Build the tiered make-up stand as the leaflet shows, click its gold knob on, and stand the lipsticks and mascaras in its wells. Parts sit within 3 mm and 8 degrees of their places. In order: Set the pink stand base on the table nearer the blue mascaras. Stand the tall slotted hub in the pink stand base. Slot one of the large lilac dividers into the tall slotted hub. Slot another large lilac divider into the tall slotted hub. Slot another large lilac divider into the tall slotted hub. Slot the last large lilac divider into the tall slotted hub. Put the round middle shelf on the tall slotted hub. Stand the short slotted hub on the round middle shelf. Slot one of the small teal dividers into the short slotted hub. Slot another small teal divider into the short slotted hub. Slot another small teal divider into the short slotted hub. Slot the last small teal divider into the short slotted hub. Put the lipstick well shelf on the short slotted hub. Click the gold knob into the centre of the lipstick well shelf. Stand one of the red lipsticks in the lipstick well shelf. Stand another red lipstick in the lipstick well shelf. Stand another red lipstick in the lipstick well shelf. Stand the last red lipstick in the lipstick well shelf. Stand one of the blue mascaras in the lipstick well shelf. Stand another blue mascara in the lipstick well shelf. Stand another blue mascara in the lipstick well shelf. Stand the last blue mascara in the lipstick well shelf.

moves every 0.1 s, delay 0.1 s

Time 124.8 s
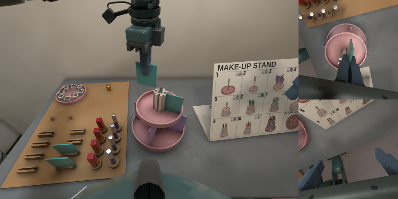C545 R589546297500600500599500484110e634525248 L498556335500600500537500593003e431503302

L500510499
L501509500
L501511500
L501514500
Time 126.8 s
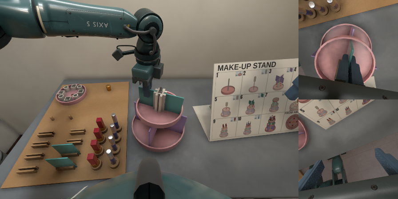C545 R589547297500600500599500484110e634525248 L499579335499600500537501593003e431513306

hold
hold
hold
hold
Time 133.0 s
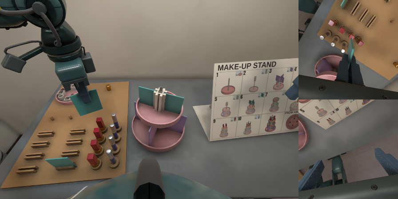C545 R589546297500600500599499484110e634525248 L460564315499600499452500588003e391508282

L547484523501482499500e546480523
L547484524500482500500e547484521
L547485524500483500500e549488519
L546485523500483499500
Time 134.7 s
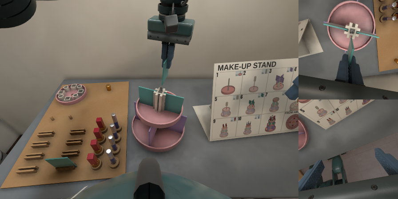C545 R589546297500600500599500484110e634525248 L514556342499600500407499536003e451501302

L500505500
L501510500501500499500
L501511500
L500509500
L500510500
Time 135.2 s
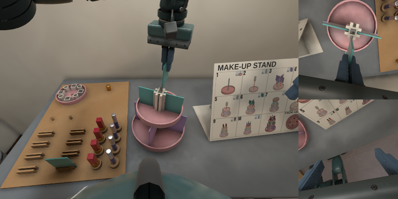C545 R589546297500600500599500484110e634525248 L514559342500600501407500536003e450502303

L499513500
L499521499
L499528498e498507504
L499528499
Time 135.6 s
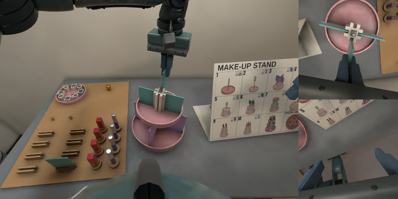C545 R589546297500600500599500484110e634525248 L514563342500600501407500536003e450505304

L500523499
L500519499
L500516500
L500512501
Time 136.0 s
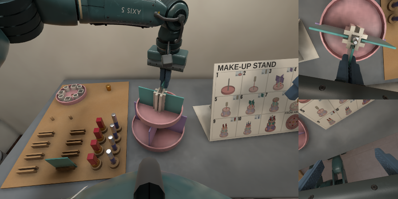C545 R589546297500600500599500484110e634525248 L514575342500600501407500536003e449508305

L500509500
L500505499
hold
L500501500
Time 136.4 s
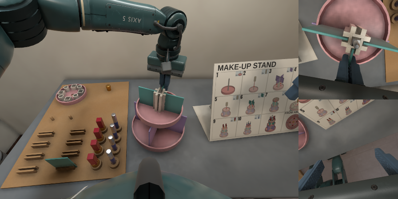C545 R589546297500600500599500484110e634525248 L514579342500600501407500536003e449510306

hold
hold
L500501500500500500518
hold
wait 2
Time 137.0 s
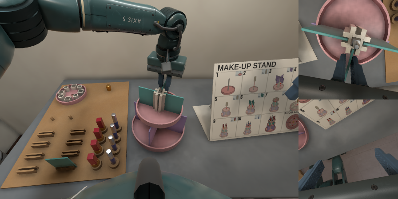C545 R589546297500600500599500484110e634525248 L514580342500600500407500536017e449510306

L500494500
L500483500
L498471499500501500500
L496462498500502500500
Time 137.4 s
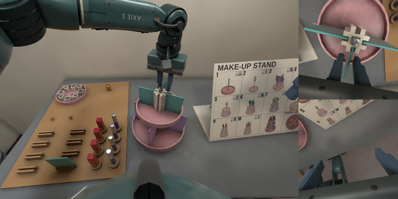C545 R589546297500600500599500484110e634525248 L514577342500600500407500536021e449509306

L488465493501505500500
L476479485502509499500
L465496479503513498500
L459509475503515498500e448493489
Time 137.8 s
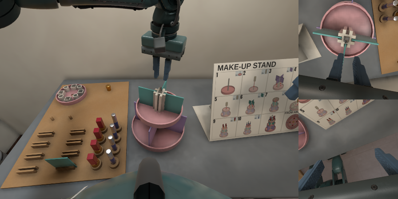C545 R589547297500600500599500484110e634525248 L510564339500600502409499541021e442502302

L456517473503517498500
L456519472503517498500
L455519472502517498500
L456518473502517498500
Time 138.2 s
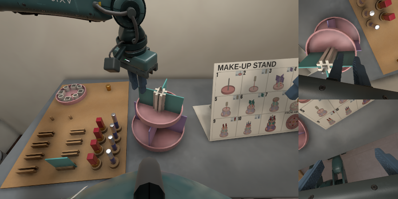C545 R589546297500600500599500484110e634525248 L490569327505600507423500563021e418501297

L456519472502517498500
L456519472502517497500e448517470
L456519472502517497500
L456518473502517497500
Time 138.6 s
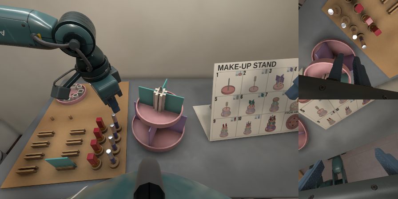C545 R589546297500600500599500484110e634525248 L472577315511599508441500581021e396507287

L455519472501517497500
L456518472501517497500
L456518472501517497500
L456519472501517497500
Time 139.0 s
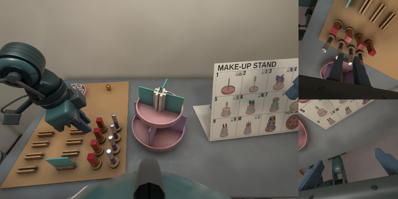C545 R589546297500600500599500484110e634525248 L453585303519598507463500593021e376521267

L458518473501516497500
L463516476500514498500
L472516482500511499500
L484517490
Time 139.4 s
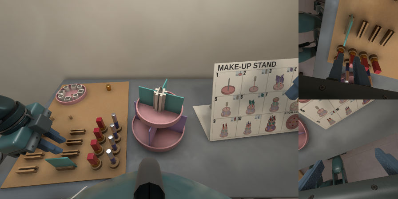C545 R589546297500600500599500484110e634525248 L436592292525597504486500599021e366538239

L493513496499502500500
L498507499
hold
hold
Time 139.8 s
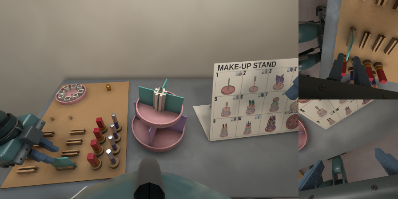C545 R589546297500600500599500484110e634525248 L432597289526596502491500600021e366542233

hold
hold
L500508500
L500517500
L500523500
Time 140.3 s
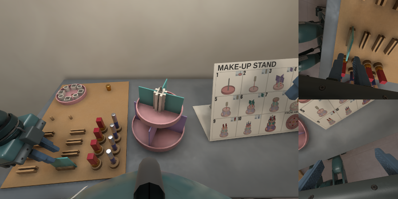C545 R589546297500600500599500484110e634525248 L432599289526597502491500600021e366542233

L500524500
L500521501
L500515500
L500507500
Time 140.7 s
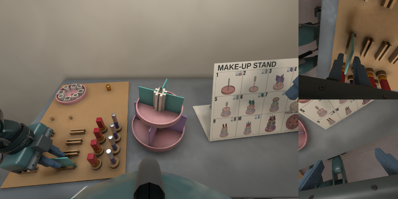C545 R589546297500600500599500484110e634525248 L432608289526597502491501600021e366541235

hold
hold
L500500500500500500479
hold
hold
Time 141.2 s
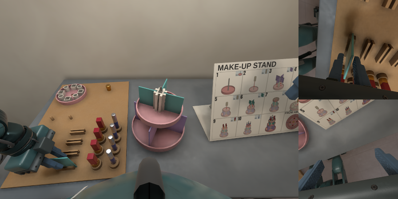C545 R589546297500600500599500484110e634525248 L432610289526597502491501600021e366541235

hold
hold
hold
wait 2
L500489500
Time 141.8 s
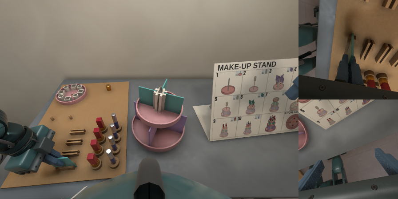C545 R589546297500600500599500484110e634525248 L432610289526597502491501600003e366541235

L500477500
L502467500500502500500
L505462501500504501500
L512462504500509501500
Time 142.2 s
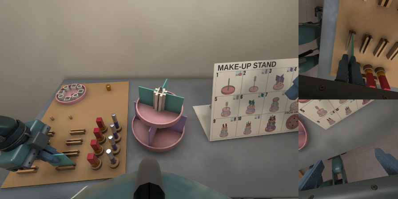C545 R589546297500600500599500484110e634525248 L432602289526597502492500600004e366541234

L519466507500514500500
L523475509499518499500
L525482509499519500500
L525486509500519500500
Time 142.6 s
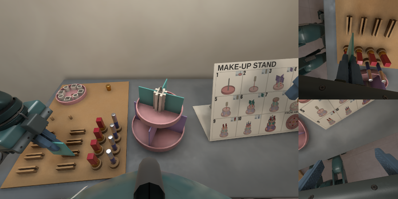C545 R589546297500600500599500484110e634525248 L439587292525597497511501599003e367535245

L525487509501519499500
L525488509500520499500
L525488509500520500500
L525487509500519500500
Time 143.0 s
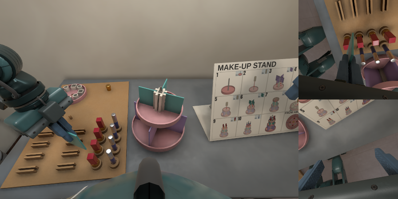C545 R589546297500600500599499484110e634525248 L450582296523597489539501592003e373526262

L524487509500519500500
L524487509500519500500e521484529
L524487510500519499500e524484527
L524487510500519499500
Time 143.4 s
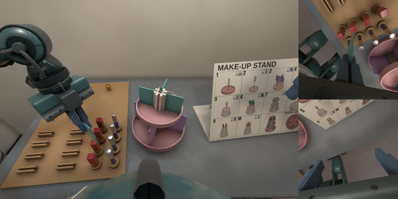C545 R589546297500600500599499484110e634525248 L460576299519597483563501577003e382520277

L524487509500519500500
L524487509500519500500
L525487510500520500500
L524487509500519500500
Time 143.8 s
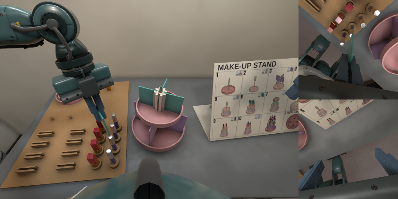C545 R589546297500600500599500484110e634525248 L470570304514597478583501556003e393515288

L523488509501519500500
L524488510500519500500
L524487510500519500500e531492516
L524487510500519500500e531491513
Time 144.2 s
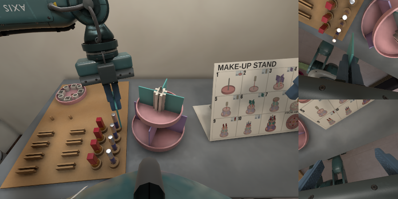C545 R589546297500600500599499484110e634525248 L481565308507597475595501530003e406512297

L524487510500519499500
L524487510500520500500
L523487510500520500500
L524487510501519500500
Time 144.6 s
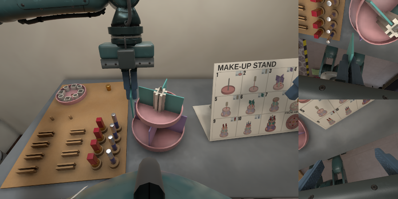C545 R589546297500600500599500484110e634525248 L491559312500596473600501502003e420510302

L523488510501518500500
L522489510500518500500
L520491509500517500500
L514500506500511500500
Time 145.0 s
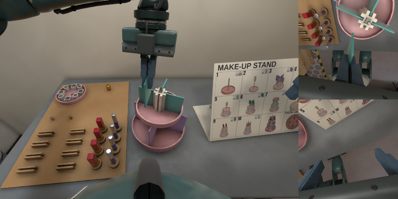C545 R589546297500600500599500484110e634525248 L501554317493596475597501474003e434509305

L507508503500505500500
L502508502
hold
hold
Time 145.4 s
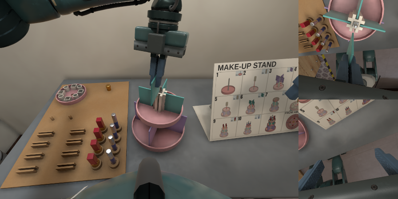C545 R589546297500600500599500484110e634525248 L505555318490596475593501464003e440510306

hold
hold
L500504500
L501509500500501500500
L501510500
